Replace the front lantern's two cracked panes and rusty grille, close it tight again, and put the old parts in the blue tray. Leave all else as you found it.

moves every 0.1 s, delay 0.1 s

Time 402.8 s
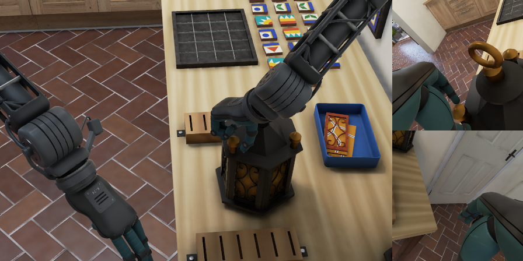C543 R470685379500600500578500437096t515488623i521606624m504606625r487607622e387603447 L520687441500600500575500434022t515479624i515427625m507456574r490460566e588589473

L511499484
L513500497
L511500511
L515501518i501503500
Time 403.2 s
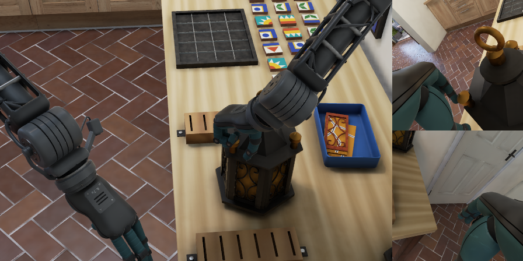C543 R469685379500600500578500437096t515488623i521606624m504606625r487607622e387603447 L522686437499600499576500435024t515479624i514424625m507456574r490460566e589588474

L520501518i502506500
L507500514i503510500
L487500510i501508499e499500499
L476501498i500501500
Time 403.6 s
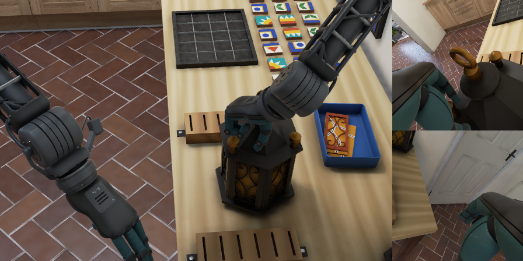C543 R470685379501600500578500437096t515488623i521606624m504606625r487607622e387603447 L527686443500600500576500435022t515479624i515428626m507456574r490460566e592587478

L480500482
L494499476i499498500
L508499482
L514500497
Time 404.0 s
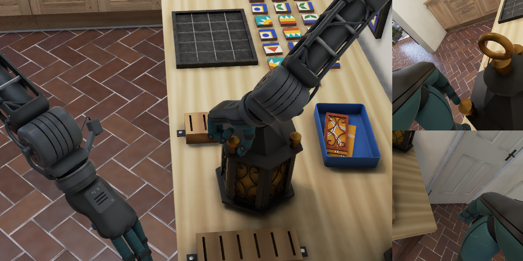C543 R469685379500600500578500437096t515488623i521606624m504606625r487607622e387603447 L520686439500600500575500434021t515479624i515429626m507456574r490460566e587589472

L512501511
L515501518
L520501518i502505500
L508500514i503509499e507496507
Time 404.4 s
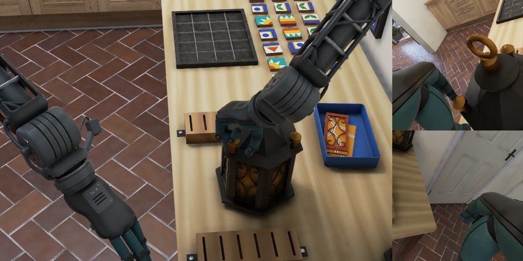C543 R469685379500600500578500437096t515488623i521606624m504606625r487607622e387603447 L524686441499600500576501435025t515479624i513421626m507456574r490460566e590588476

L487500510i502508499
L476500498i500502500
L479500483i499499500
L495500476
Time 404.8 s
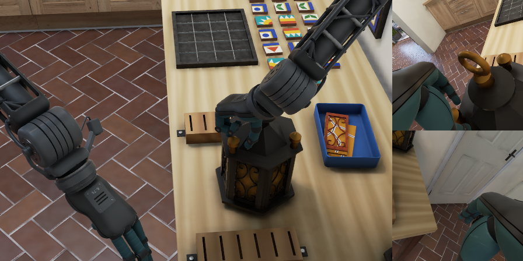C543 R470685379500600500578500437096t515488623i521606624m504606625r487607622e387603447 L522686444500600500576500434021t515479624i516430625m507456574r490460566e590588476

L509500482
L513500497i500499500
L511500511
L516500518e511493512
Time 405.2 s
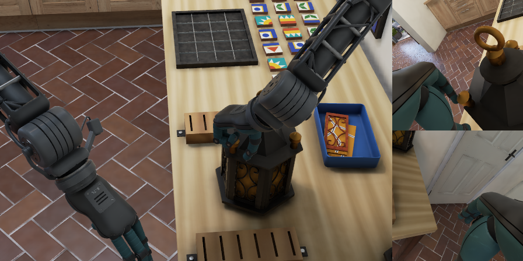C543 R470685379500600500578500437096t515488623i521606624m504606625r487607622e387603447 L522686437499600500576500435023t515479624i514425625m507456574r490460566e588589473

L520501518i502505500
L507500513i502509500
L487500511i501509500
L477500499i500502500
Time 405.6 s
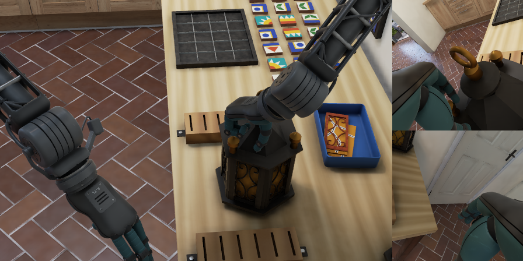C543 R470685379500600500578500437096t515488623i521606624m504606625r487607622e387603447 L526686444500600500576500435022t515479624i515428625m507456574r490460566e591588478

L480500482i500499500
L494500475
L508500482
L513500498
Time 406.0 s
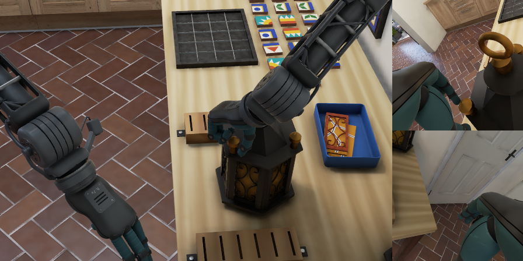C543 R469685379500600500578500437096t515488623i521606624m504606625r487607622e387603447 L520686438500600500575500434021t515479624i516429626m507456574r490460566e587590473

L511500511e509494508
L516501518
L520501517
L507500515i502510499
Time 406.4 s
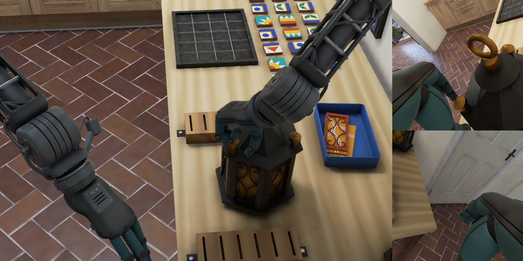C543 R469685379500600500578500437096t515488623i521606624m504606625r487607622e387603447 L525686442499600500576500435026t515479624i514420626m507456574r490460566e591587477

L488500511i501508499
L477501499i500502500
L480500482i500499500
L494499475
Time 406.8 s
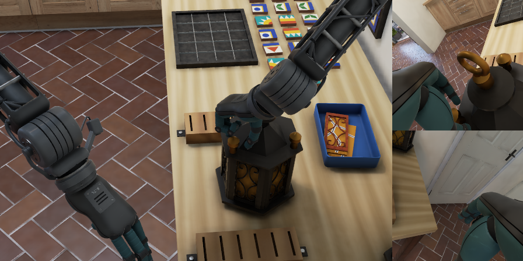C543 R470685379500600500578500437096t515488623i521606624m504606625r487607622e387603447 L522687444500600500576500434021t515479624i516430625m507456574r490460566e590589477

L508499482
L513500498e504495500
L512500511
L516501517
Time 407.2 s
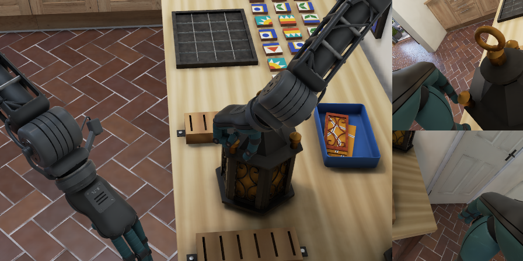C543 R470685379500600500578500437096t515488623i521606624m504606625r487607622e387603447 L522686437499600500576500435023t515479624i515426625m507456574r490460566e588589473

L520501518
L507500515i502510500
L488500511i501508500
L476501498i500501500
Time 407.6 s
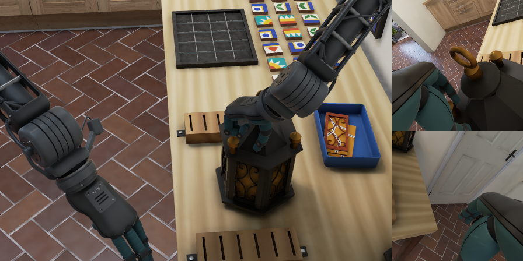C543 R470685379501600500578500437096t515488623i521606624m504606625r487607622e387603447 L527686443500600500576500435022t515479624i515428625m507456574r490460566e592587478

L480500482
L494499475i499498500
L508500482e497497489
L513500498
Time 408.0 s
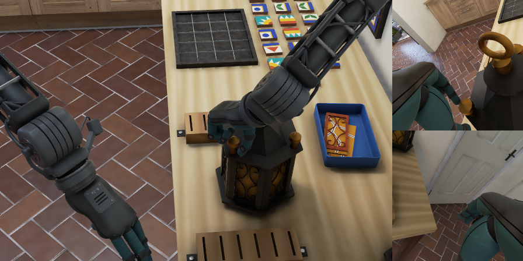C543 R469685379500600500578500437096t515488623i521606624m504606625r487607622e387603447 L520686439500600500575500434021t515479624i515429625m507456574r490460566e587590473

L512500511
L515500518
L520501518i502505499
L507501514i503509499
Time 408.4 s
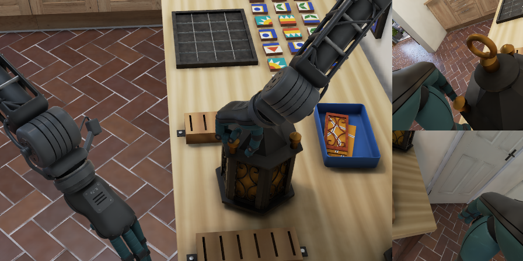C543 R469685379500600500578500437096t515488623i521606624m504606625r487607622e387603447 L525686442499600500576501435025t515479624i514421626m507456574r490460566e591588477

L487500510i502508499
L476500498i500502500
L481500482i499499500
L495499476
